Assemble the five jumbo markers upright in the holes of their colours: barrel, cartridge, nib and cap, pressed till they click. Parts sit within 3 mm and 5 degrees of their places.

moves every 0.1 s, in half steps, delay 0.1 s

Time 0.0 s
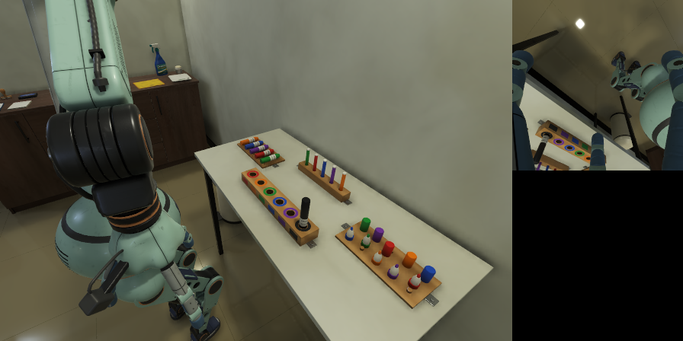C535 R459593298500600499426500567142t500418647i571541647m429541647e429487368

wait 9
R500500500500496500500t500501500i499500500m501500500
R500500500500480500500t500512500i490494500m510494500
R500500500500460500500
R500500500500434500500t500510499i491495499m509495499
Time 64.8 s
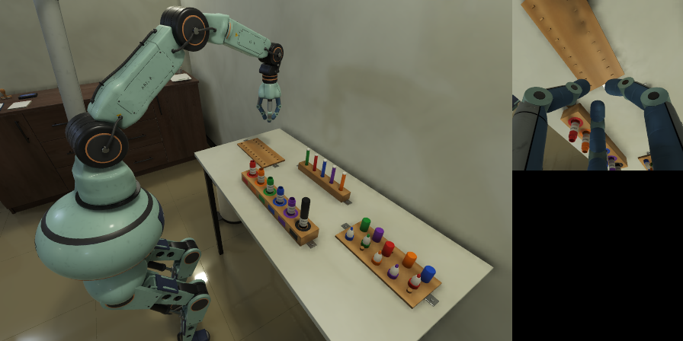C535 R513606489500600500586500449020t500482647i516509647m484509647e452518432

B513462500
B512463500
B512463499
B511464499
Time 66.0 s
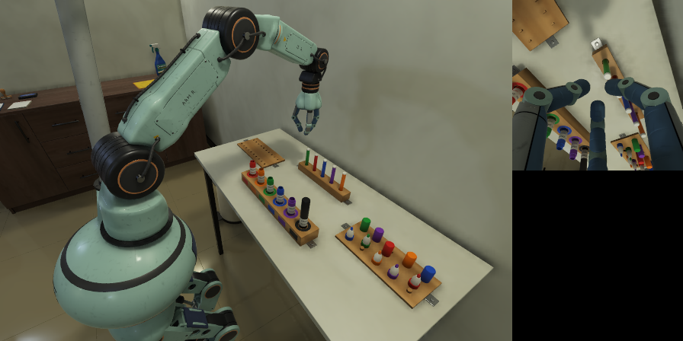C535 R545606460500600500586500449020t500482647i516509647m484509647e484518404

B503488500
B502492500
hold
hold
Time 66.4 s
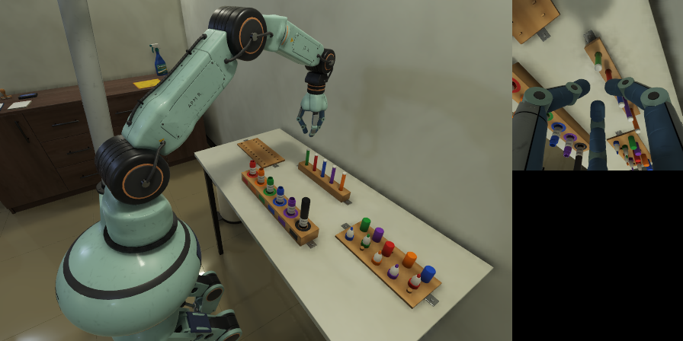C535 R548606457500600500586500449020t500482647i516509647m484509647e486518401

hold
R500500500
hold
hold
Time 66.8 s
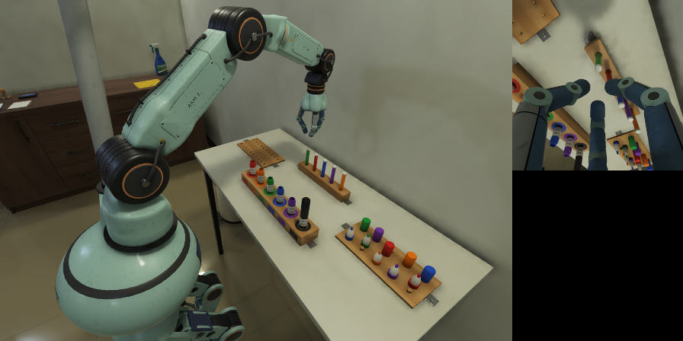C535 R547606457500600500586500449020t500482647i516509647m484509647e486518401

hold
R498512502
R499526504
R499546504
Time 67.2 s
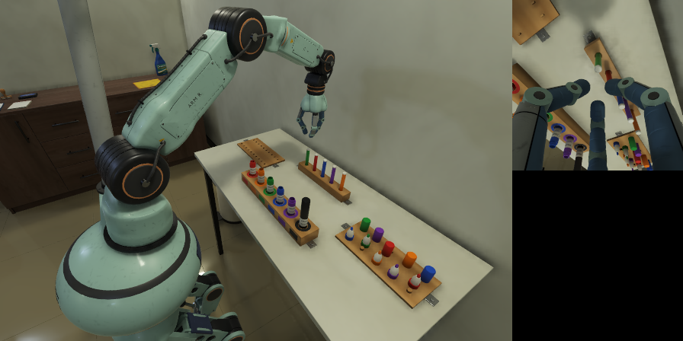C535 R547609458500600500586500449020t500482647i516509647m484509647e487519402

R500558502
R500550500
R500534500
R500516500
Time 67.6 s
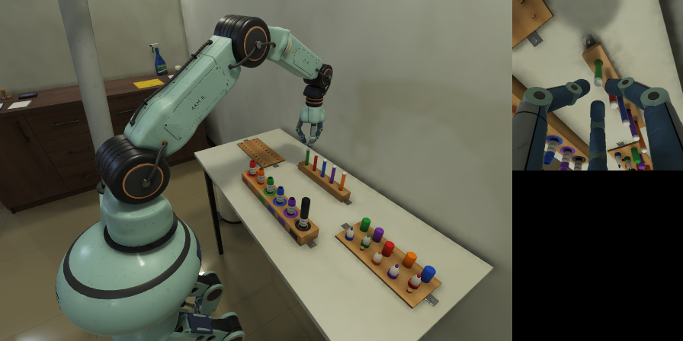C535 R547619458500600500586500449020t500482647i516509647m484509647e489522403

hold
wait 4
R498500502
hold
hold
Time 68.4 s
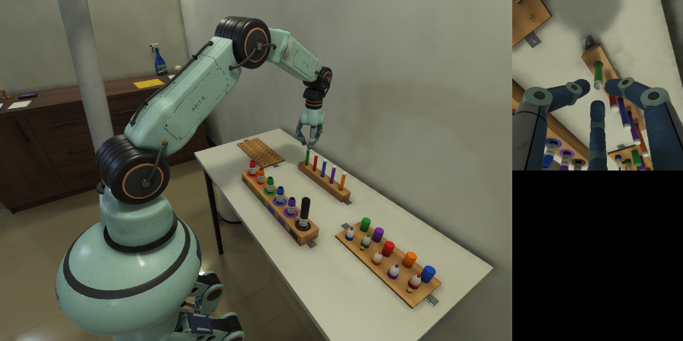C535 R547620458500600500586500449020t500482647i516509647m484509647e489522404

hold
R500506498
R500514498
R500524500
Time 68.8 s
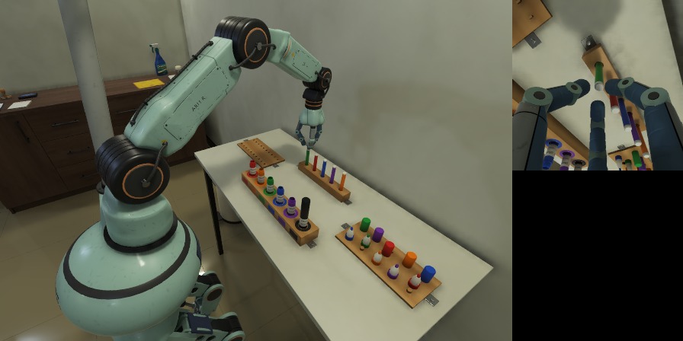C535 R547621458500600500586500449020t500482647i516509647m484509647e489523404

R502528500
R500524498
R500516498
R500508500
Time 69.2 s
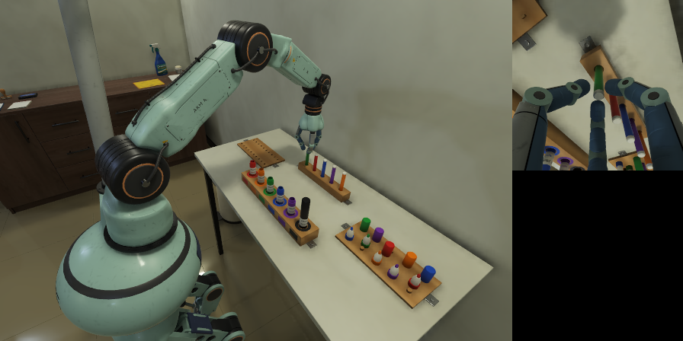C535 R547626458500600500586500449020t500482647i516509647m484509647e490525405

R500504500
hold
Rt500506500i495498500m504498500
hold
Rt500506500i495498500m504497500
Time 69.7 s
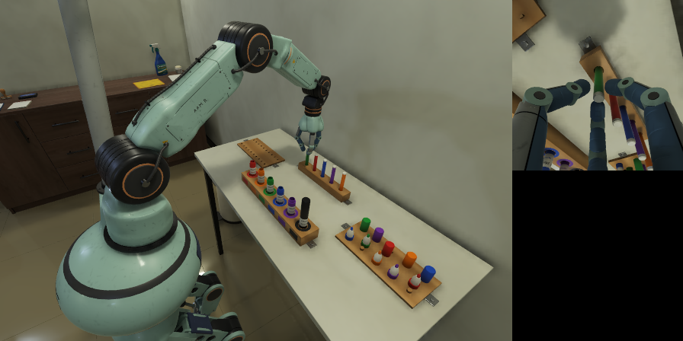C535 R547627458500600500586500449016t500484647i514508647m486508647e490525405

Rt500506500i495497500m504497500
Rt500506500i495497500m505497500
Rt500503498i496497498m504498498
Rt500508495i490494493m510494493
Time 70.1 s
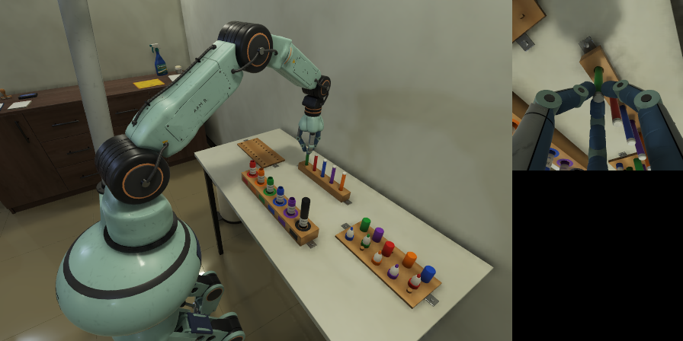C535 R547626458500600500586500449009t500489648i511507648m488507648e490525405

Rt500512492i484490489m516491489
R500494500t500513492i484491489m516491489
R500480500t500512493
R500460500
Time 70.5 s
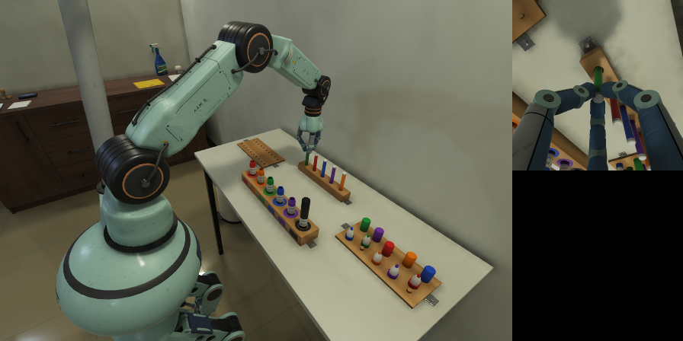C535 R547626458500600500586500449007t500490646i510506646m490506646e490524404

R500438500
R493422493m515491491
R483414482
R469418466
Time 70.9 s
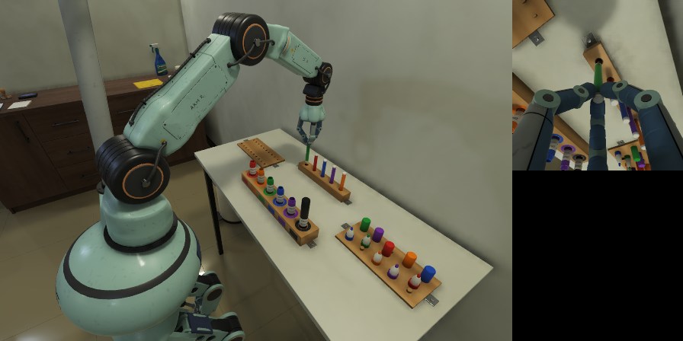C535 R546612457500600500586500449007t500490646i510506646m489506646e485516400

R455432450
R443446437
R436464430
R431480425
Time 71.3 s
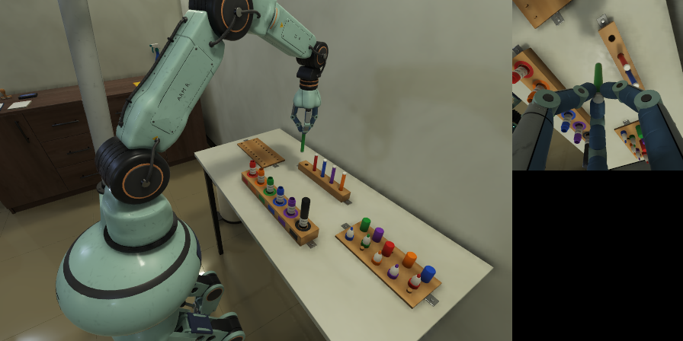C535 R536598445500600500586500449007t500490646i510506646m489506646e474500389

R431492425
R431498423
R431500423
R433502424
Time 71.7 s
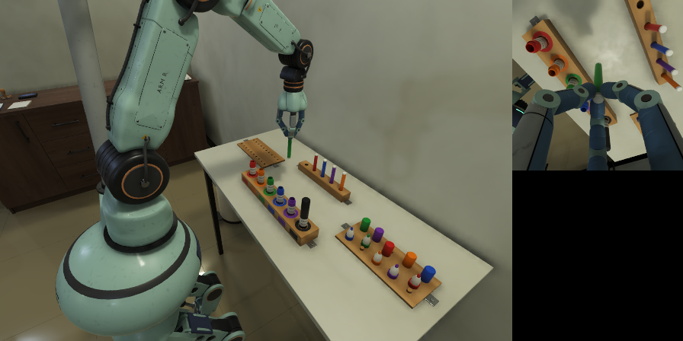C535 R521596429500600500586500449007t500490646i510506646m489506646e462490377

R436502428
R445506441
R462514459
R479514477
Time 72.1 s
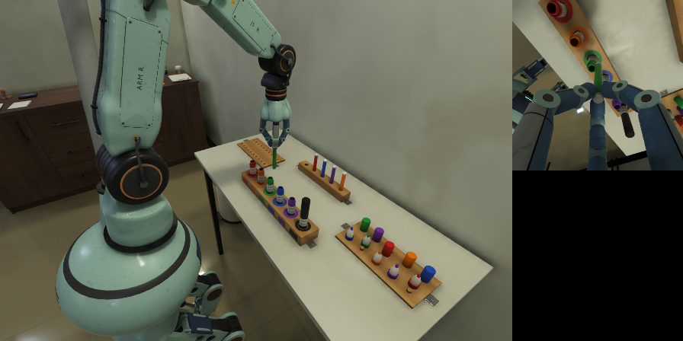C535 R508597415500600500586500449007t500490646i510506646m489506646e452485368

R493508491
hold
hold
hold
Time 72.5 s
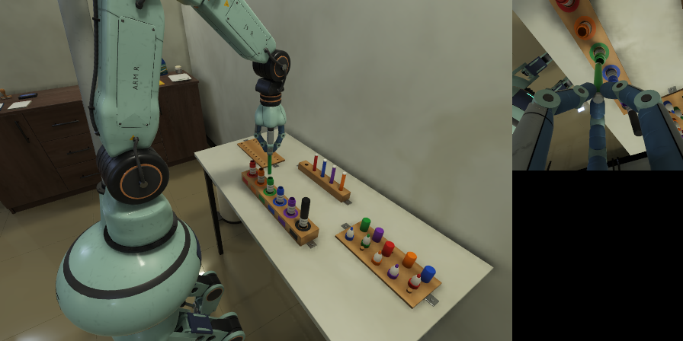C535 R506599413500600500586500449007t500490646i510506646m489506646e452485368

R502508502
R505516503
R504520501
R502520502
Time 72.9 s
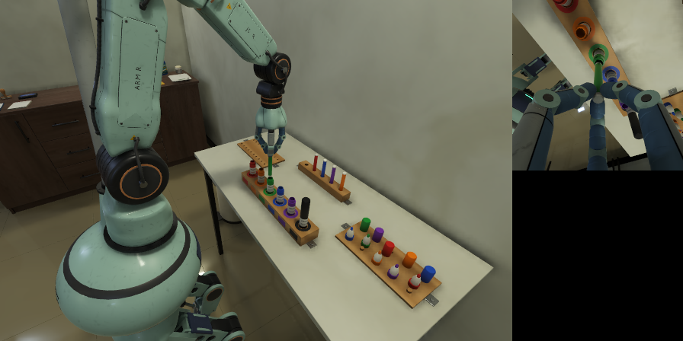C535 R507602413500600500586500449007t500490646i510506646m489506646e454485369

R500526500
R500534500
R500548500
R500560500
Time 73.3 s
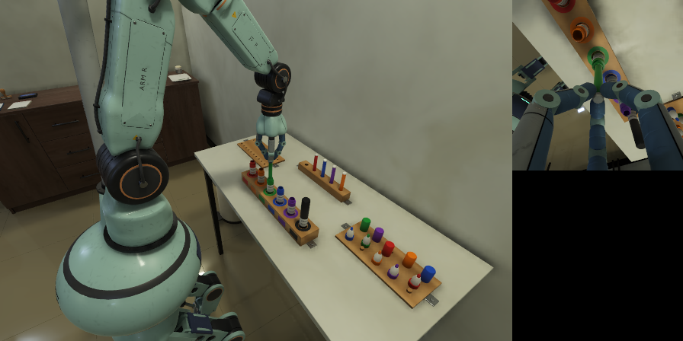C535 R507609413499600500586500449007t500490646i510506646m489506646e458487372

R500566500
R500564500500500498500
R500552500
R500534500
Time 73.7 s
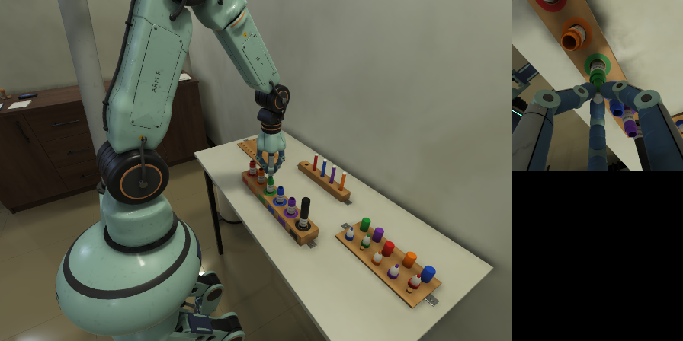C535 R507623413500600500586500449007t500490646i510506646m489506646e465492379

R500516500
hold
R500500500m516492490
hold
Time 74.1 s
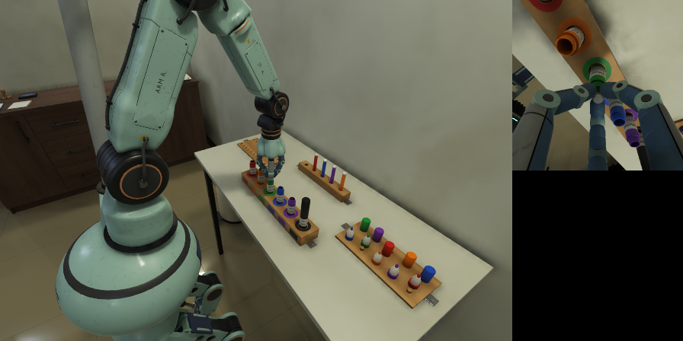C535 R507625413500600500586500449007t500490646i510506646m489506646e467493379

Rt500509496i488493493m512494493
R500502500t500503499i496498498m504498498
Rt500499500i501500500m499500500
Rt500497500i503502500m497501500
Rt500495500i504502500m496502500
Rt500491500i507504500m493504500
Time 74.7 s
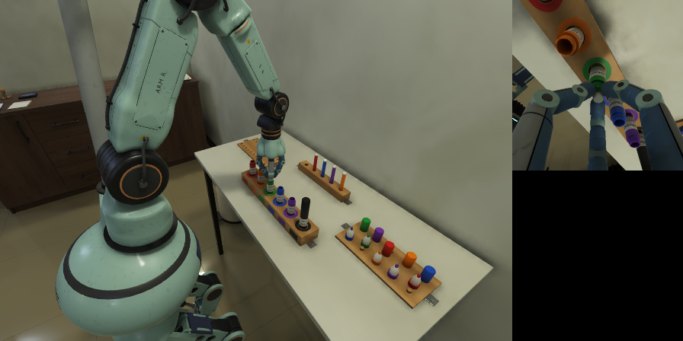C535 R507625414500600500586500449012t500487647i512507647m487507646e467493380

R500498500i505503500m495503500
R500486500t500496500m497502500
R502472502t500501500i499499500m501500500
R514468510i499499500
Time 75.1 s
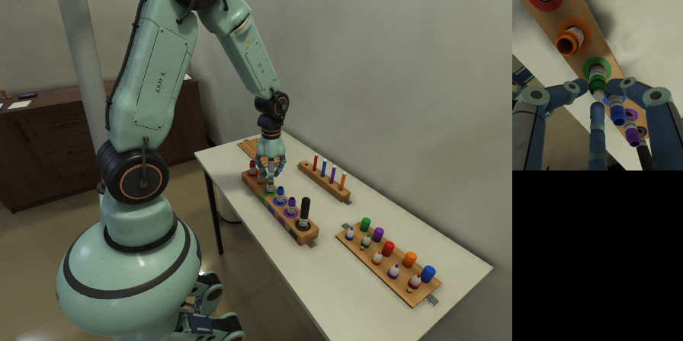C535 R507623414500600500586500449025t500479647i518510646m482510646e465492378

R529472522
R554486541
R579496558
R590500566
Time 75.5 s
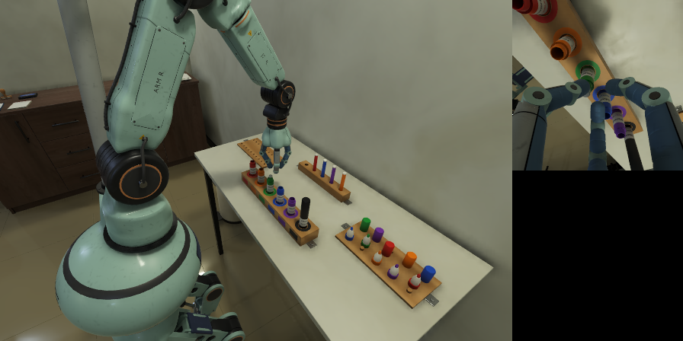C535 R516618420500600500586500449022t500481647i517509646m484510646e470495382

R590500568
R590500568
R590502568
R592502568
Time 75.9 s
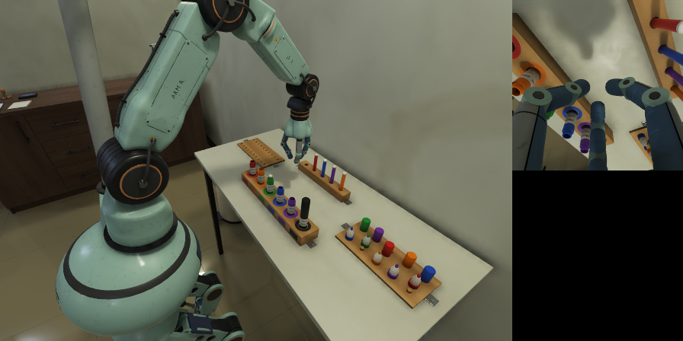C535 R536618435500600499586500449022t500481647i517509646m484510646e482507391

R585504563
R565510548
R543516532
R520512515
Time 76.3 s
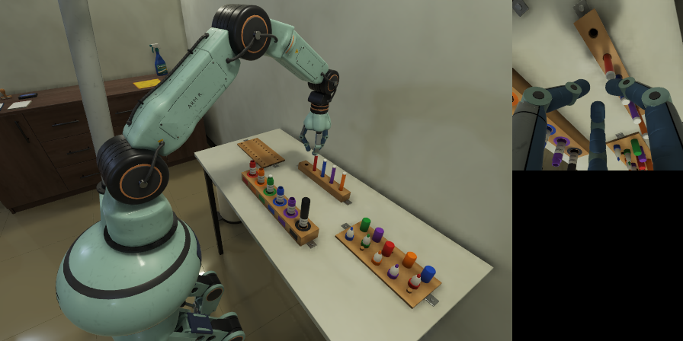C535 R552620446500600499586500449022t500481647i517509646m484510646e491520398

R507504505502500500500
hold
hold
R500510498
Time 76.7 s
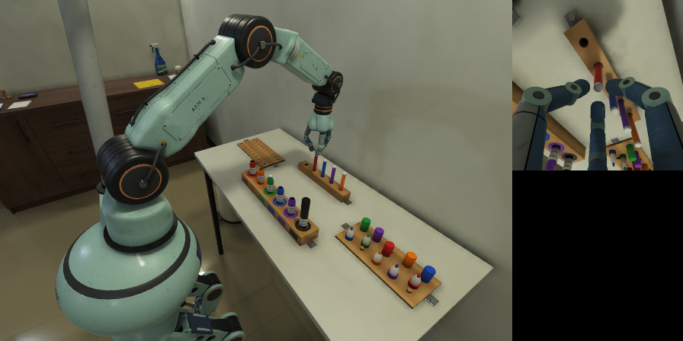C535 R553621448500600500586500449022t500481647i517509646m484510646e491521399

R500522498
R500526500
R500524500
R500514500
